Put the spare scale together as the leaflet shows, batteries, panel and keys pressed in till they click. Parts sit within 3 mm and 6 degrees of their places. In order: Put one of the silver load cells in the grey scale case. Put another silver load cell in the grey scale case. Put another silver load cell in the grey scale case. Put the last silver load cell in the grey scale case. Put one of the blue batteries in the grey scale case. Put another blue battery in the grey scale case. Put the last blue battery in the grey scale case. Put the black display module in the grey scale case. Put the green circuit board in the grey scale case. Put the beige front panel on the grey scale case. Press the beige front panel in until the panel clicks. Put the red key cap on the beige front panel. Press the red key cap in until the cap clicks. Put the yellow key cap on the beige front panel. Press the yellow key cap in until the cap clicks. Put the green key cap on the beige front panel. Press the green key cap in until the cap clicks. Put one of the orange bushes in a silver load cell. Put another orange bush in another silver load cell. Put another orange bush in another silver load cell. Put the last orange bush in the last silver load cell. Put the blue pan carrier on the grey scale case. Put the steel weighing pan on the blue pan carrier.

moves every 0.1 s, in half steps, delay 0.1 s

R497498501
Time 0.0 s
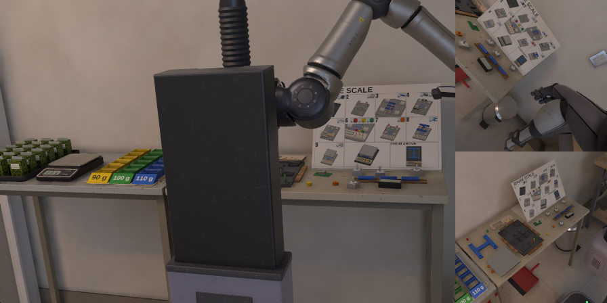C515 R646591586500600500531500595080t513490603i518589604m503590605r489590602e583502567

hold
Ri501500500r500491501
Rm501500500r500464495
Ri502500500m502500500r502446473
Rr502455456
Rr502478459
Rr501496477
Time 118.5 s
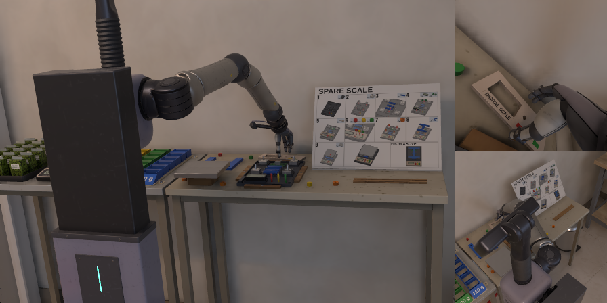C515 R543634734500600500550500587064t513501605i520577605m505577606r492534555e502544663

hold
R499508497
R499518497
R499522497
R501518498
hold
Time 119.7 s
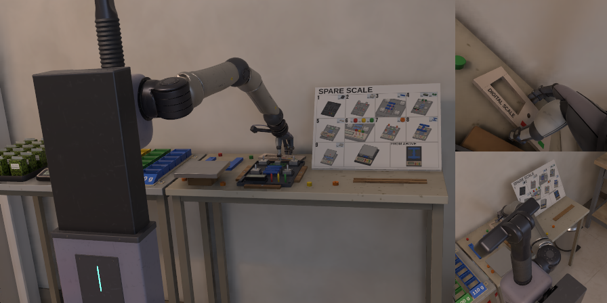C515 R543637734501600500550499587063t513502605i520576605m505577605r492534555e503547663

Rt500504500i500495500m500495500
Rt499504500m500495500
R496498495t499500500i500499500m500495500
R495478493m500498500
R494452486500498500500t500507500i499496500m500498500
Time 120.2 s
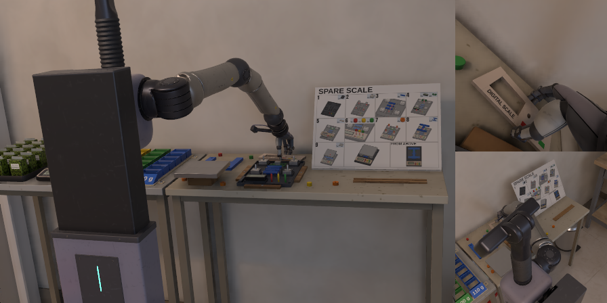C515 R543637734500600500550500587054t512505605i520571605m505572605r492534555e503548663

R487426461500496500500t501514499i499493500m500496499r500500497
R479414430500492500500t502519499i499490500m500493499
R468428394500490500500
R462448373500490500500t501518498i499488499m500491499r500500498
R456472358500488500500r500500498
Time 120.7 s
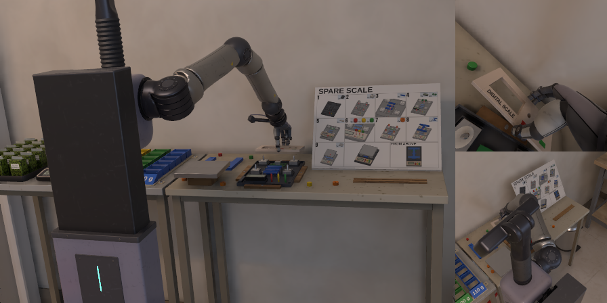C515 R540625723500600500546500589051t513507605i520571606m505571605r492534552e504532657

R453486355500488500500m500492499r500500498
R451494351499488502500r500500498
R451498351499488502500
R452498349499488502500r500500498
R453500352499486502500
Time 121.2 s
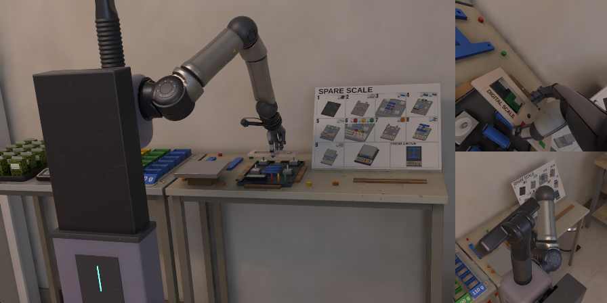C515 R532623695500600500539499592051t513507605i520570605m505571605r492534550e509517638

R455504355500488500500
R456512367500488500500t502518498r500501499
R465526397
R474536429499494502500
R486530463497496501500
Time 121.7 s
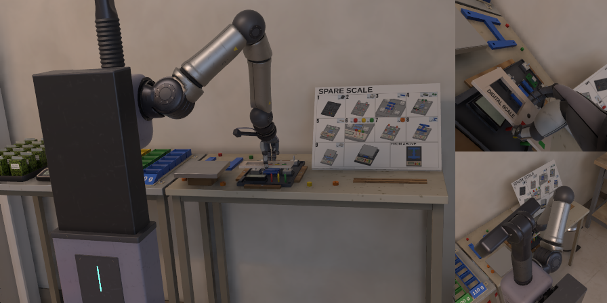C515 R524625669501600501532499595051t513507605i520570605m505570605r492535548e513513618

Rr500501499
hold
R496502498
hold
hold
hold
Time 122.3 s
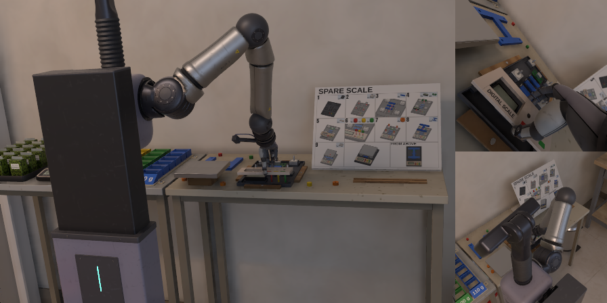C515 R523628666500600500531500595051t513507605i520570605m505570605r492536547e515515616

hold
R499498502
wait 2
R501502503502500501500
R503506504504500502500
R504510502505500503500
R502512501
R500514500
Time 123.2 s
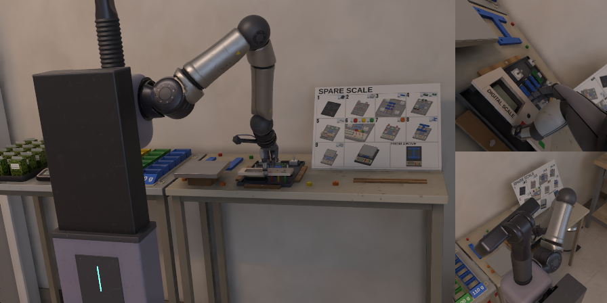C515 R524629666499600501531499595051t513507605i520570605m505570605r492536547e517517615

R497516501
R497516501
R497514501
hold
Rt500519498i500490499
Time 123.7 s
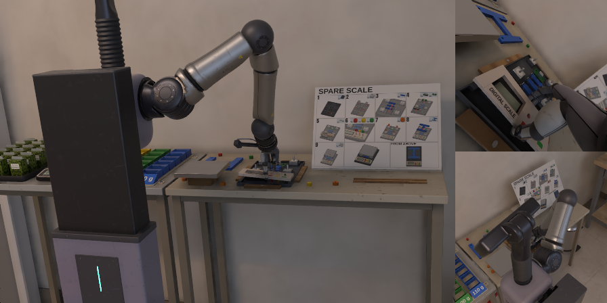C515 R524632666499600502531498595051t513507604i520570605m505570605r492536547e519520615

R498506499
hold
hold
hold
R500496500
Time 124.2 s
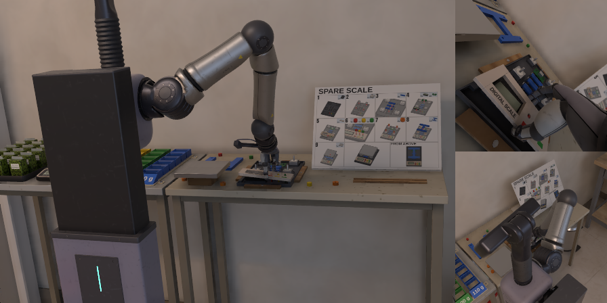C515 R524632666499600502531498595051t513507604i520570605m505570605r492536547e519520615

R500486500
R500476500
R497470501
R497474501
hold
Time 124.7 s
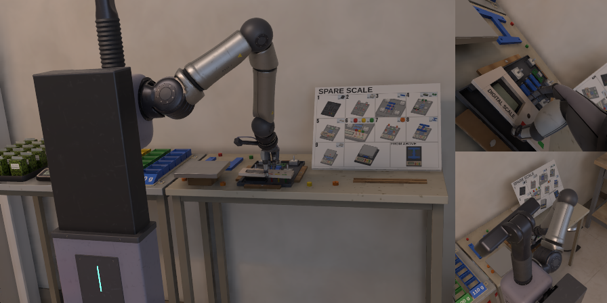C515 R524630666498600502531499595051t513507604i520570605m505570605r492536547e517518614

hold
hold
Rt502519498m499493499
hold
hold
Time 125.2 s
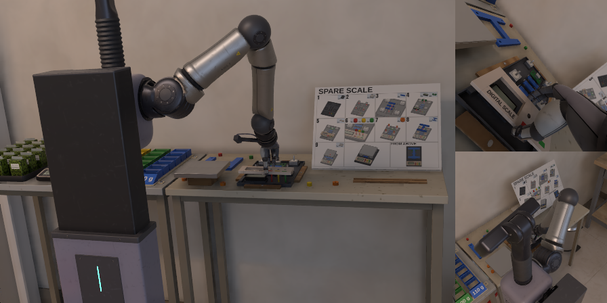C515 R524628666498600502531498595051t512507604i520570605m505570605r492536547e516516613

R496502500499502497500
R496508500497506496500
R496512500
R496516500497504496500
R497516501
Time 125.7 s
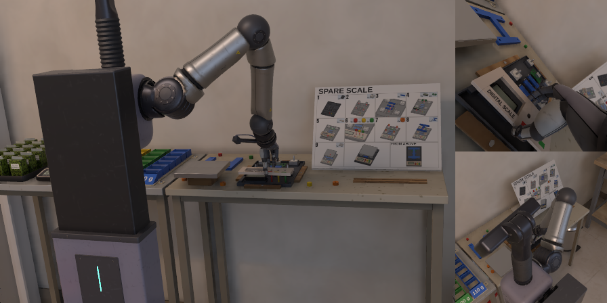C515 R524629666500600501533499594051t512507604i520570605m505570605r492536547e516516616

R498516499
R498514499
R498512499
R497510501
hold
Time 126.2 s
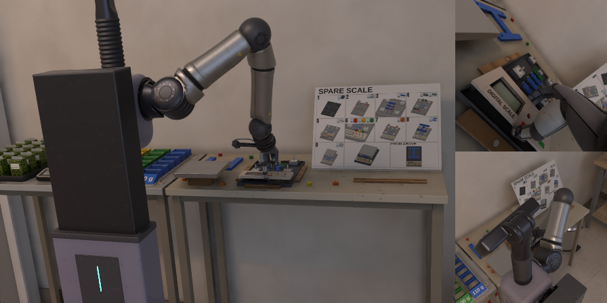C515 R524632666501600501534499594051t512507604i520570605m505570605r492536547e517518619

Rt503519498
hold
hold
R498500499t501513499i499493499m500495499
R498502499t500504500i500498500m500499500
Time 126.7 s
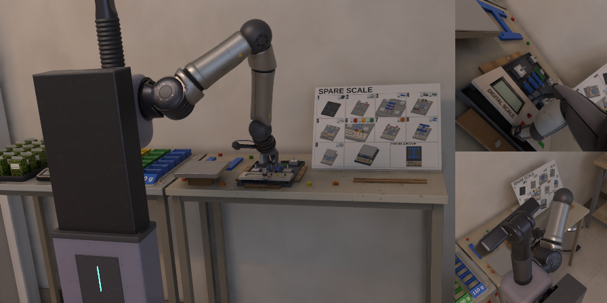C515 R524633666501600501533499594051t513507604i520570605m505570605r492536547e518519619

Rt500499500i500501500m500501500
R499498502t500498500i500502500m500502500
R499488502t500497500i500503500m500503500
R501478507503500499500t500496500i500505500m500505500
R504472522505500498500t500496500i500505500r500499504
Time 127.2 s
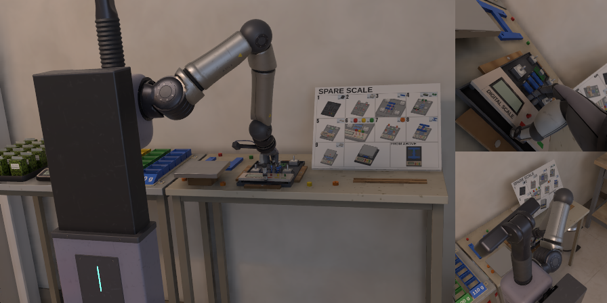C515 R524633666501600501534499594057t513504604i520573605m505573605r492536547e518519619

R508474540511500497500t500498500e499498493
R512484561514500496500r500500505e506512506
R515494569514500496500r500499505e512524516
R513506557
R507516533505500498500r500499503
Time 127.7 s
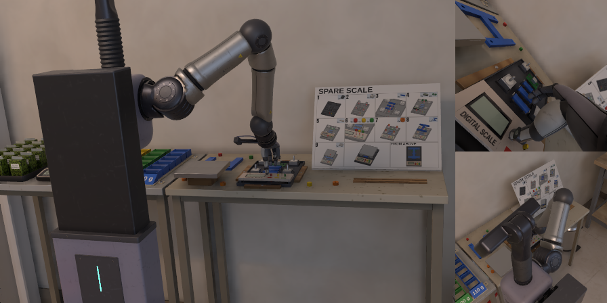C515 R526629675503600508533492594063t513501604i520577605m505577605r492535553e517519620

R501524514
R499528502
R498528499t500502500
hold
Rt501504501
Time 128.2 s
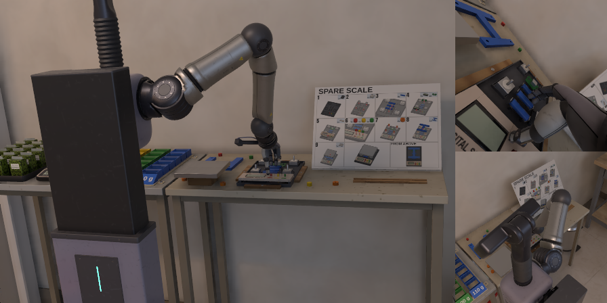C515 R526631678503600509533491594065t512499604i520577605m505577605r492534555e519522622

hold
hold
Rt502505501e517528482
Rt502506501e526540460
Re533550438
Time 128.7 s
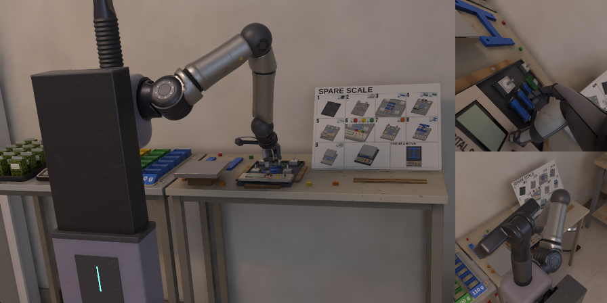C515 R527631679503600507533492594066t512499604i520577605m505577605r492534555e519522623

Rt502507501e537558427
Rt502507501e536564424
Rt502508501e533568422
R498520499t501509501i500496500m500497500e528566427
R498506499t500515500i500487500m500488500
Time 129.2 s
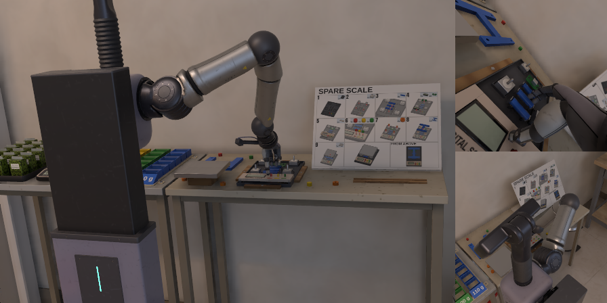C515 R527631678503600507534492594065t513499604i520577605m505577605r492534555e523527613

R497486501i500487500
R491470518505502498500i500489500m500489500
R478460541504504497500t500511500m500495500
R459462571501506498500t500503500m500497500
R443476597498508499500t500503500
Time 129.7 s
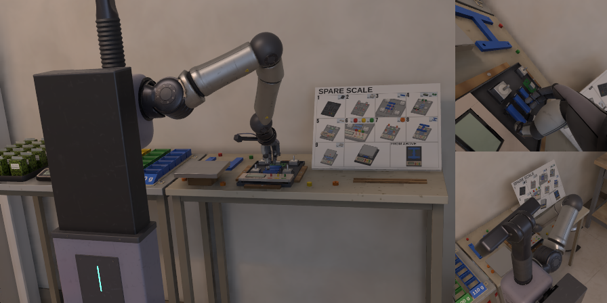C515 R525627681503600509534491593036t513514604i520562605m505563605r492534555e523528609

R435490617497508501500t500506499i499496499m500496499
R429498628496508503500t500501500i499500500m500499500
R425500630496508503500t500507499i499497499m500496499
R424500629498510504500t500498501i500502501m500502501
R424500629498510504500
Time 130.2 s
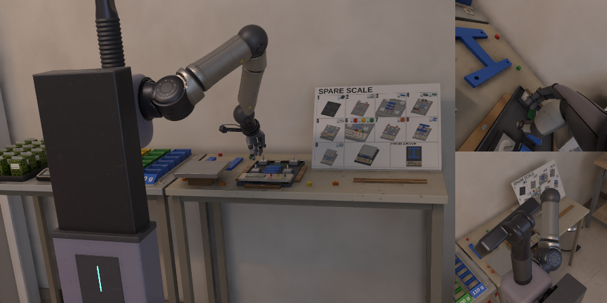C515 R514625704503600506540493591028t513519604i519560605m505560605r492534555e515523634

R425500627498510504500
R426500628496510503500e386508618
R426500628497508501500
R426500628497508501500e366524601
R425498630499508502500e374538587
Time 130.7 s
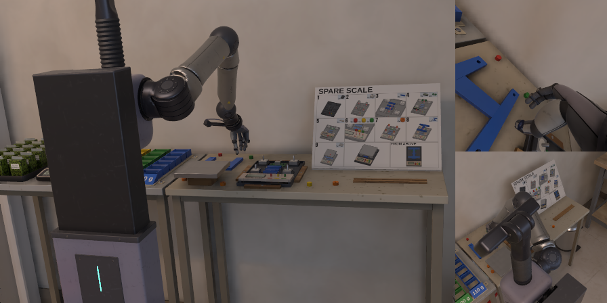C515 R500626729502600503546496589033t513517605i520562606m505562606r492534555e495523659

R424496632499510502500e411558568
R425498630499510502500
R430512621498510504500
R439528608495508504500
R453542579496506503500
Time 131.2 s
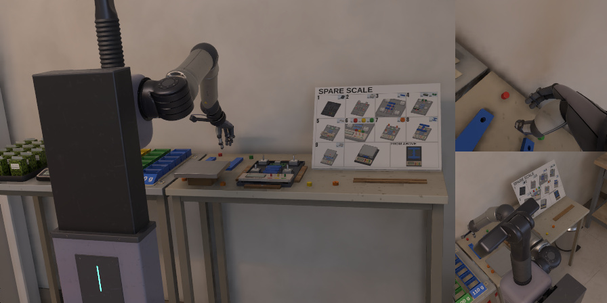C515 R487627754501600501552498586033t513517605i520562606m505562606r492534555e479535673

R471546550499506502500
R485536524
hold
R498508504
R499502502500500500500
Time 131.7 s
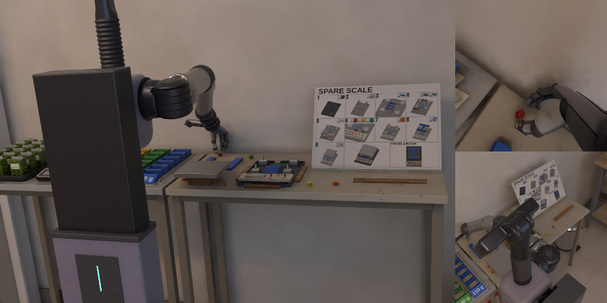C515 R482634763500600500554500584033t513517605i520562606m505562606r492534555e475552677

hold
R498498499
hold
Rt500504500i500496500m500496500
R499510497t500513500i500487500m500488500
R498522495m500487500
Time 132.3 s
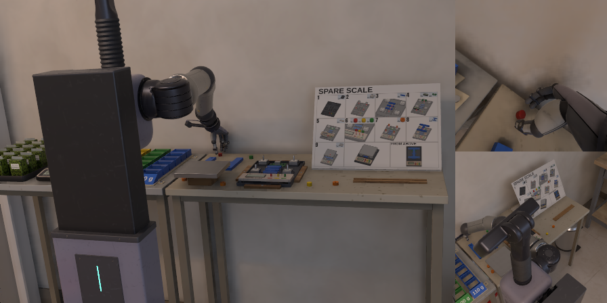C515 R482634763500600500554500584032t513517605i520562606m505562606r492534555e475553677

R498524495t500506499i500497499m500497499
R497518496t500502499i500496499m500497499
Rt500502499i500497499m500498499
Rt501507498i500494499m500494499r500500499
Rt501511497i499493498m500494498r500500497
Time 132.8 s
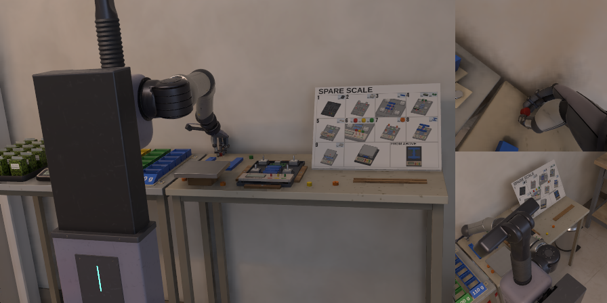C515 R482637763500600500554500584012t513527604i520551605m505552605r492534555e474555677

Rt501512497m500494498
hold
R499500497r500500498
R501482494r500500498
R504458488r500500498
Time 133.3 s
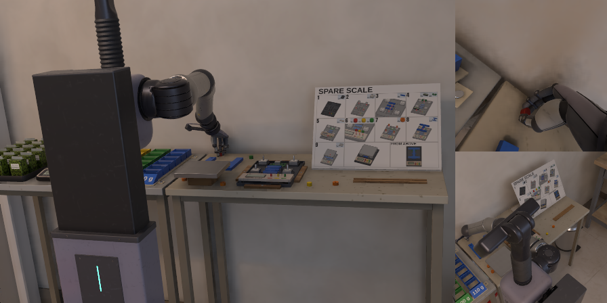C515 R481637762500600500554500584008t513528604i520549605m505550605r492534552e474555677

R516436466
R527424437r500500498e523376474
R542438405
R553458381500500500500
R559480366r500501498
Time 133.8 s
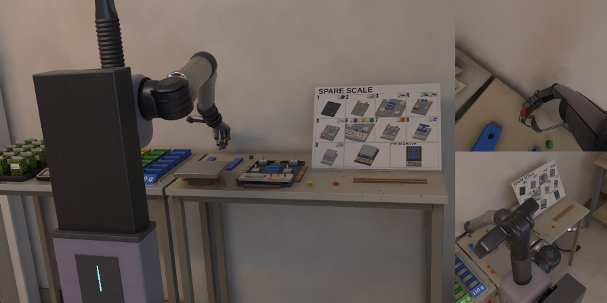C515 R485627755500600501554499584008t513528604i520549605m505550605r492534549e477539674

R562492359e524410451
R562498356e562432440
R562500356e600450424
R558500359r500501499e613466413
R557500360e613476404
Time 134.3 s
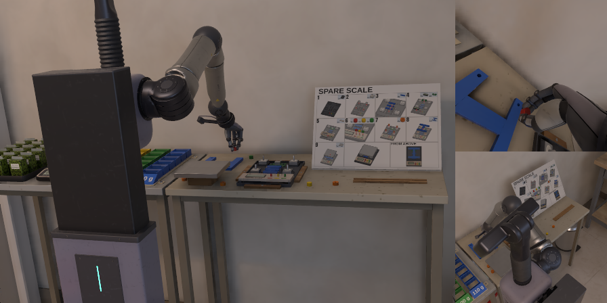C515 R498625729501600500554499584008t513528604i520549605m505550605r492535547e485521664

R553498363e606484396
R556498362e595488390
R556498362e589494382
R556500362e577496373
R556500362e567500368
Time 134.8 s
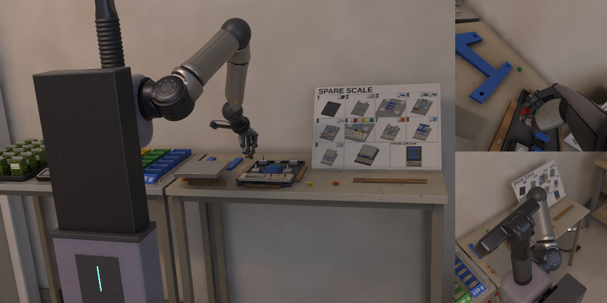C515 R510625702500600501554499584008t513528604i520549605m505550605r492536547e506517643

R555500364e552500365
R553502367e538502366
R550504373
R540514396
R528520422e511510442
